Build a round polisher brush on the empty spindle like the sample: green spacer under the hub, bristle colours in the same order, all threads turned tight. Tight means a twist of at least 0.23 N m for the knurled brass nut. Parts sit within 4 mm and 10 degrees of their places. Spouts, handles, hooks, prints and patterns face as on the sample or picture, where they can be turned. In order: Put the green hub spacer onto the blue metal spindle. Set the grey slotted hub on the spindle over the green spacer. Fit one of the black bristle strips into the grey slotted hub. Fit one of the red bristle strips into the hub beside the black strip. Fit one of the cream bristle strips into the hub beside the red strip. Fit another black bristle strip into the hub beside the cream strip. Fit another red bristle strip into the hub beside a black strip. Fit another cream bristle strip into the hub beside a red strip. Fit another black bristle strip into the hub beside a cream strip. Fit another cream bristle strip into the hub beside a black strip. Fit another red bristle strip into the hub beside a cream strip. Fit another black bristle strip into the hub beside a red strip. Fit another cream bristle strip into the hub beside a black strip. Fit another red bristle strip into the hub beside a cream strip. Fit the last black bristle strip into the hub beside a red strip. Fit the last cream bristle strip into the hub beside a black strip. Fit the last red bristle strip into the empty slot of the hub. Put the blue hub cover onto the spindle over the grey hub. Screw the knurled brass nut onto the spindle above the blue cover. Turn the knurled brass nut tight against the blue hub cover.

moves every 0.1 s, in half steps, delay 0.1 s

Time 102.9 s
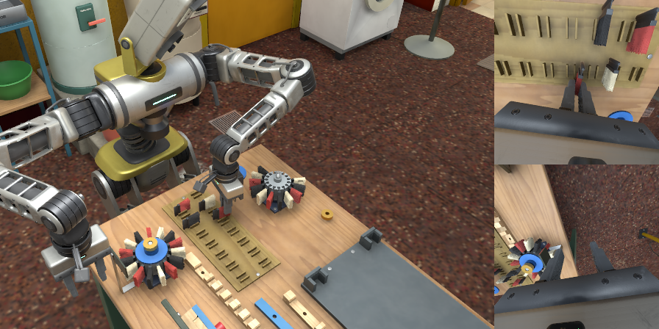C542 R424709391500600500422500438050e365666431 L490743477500600500452500588008e537667528

L530420516500498500500
L556414531500496500500
L578420542
L592430549500496500500
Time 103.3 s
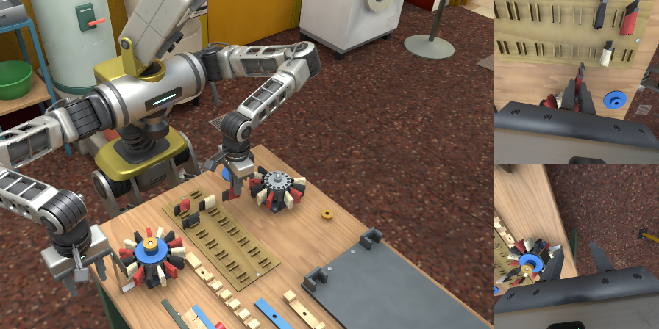C542 R424709391500600500422500438050e365666431 L501726482500600499450501587008e542660541

L597438553502496501500
L601446555503494499500
L601454555501494498500e516496589
L602470556501496498500e513504587
